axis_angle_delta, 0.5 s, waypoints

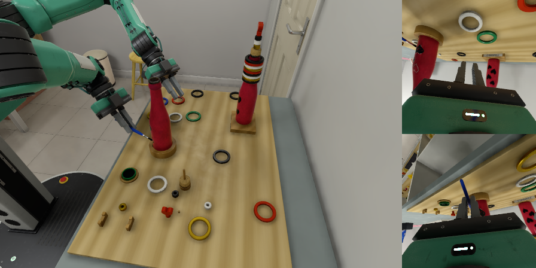R 495 46 68, 55 -31 -78, 50 86 1, 8. L 635 177 120, 60 -51 -61, 65 76 -1, 16. Base. Camera 763 -465 542, -5 73 -69, 100 8 1

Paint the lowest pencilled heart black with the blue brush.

right position: -0.4 0.7 -0.6; rotation: 0.02 -0.16 0.99 0.4; gripper: 0.0
left position: 0.0 0.0 0.0
base: 0.0 0.0 0.0
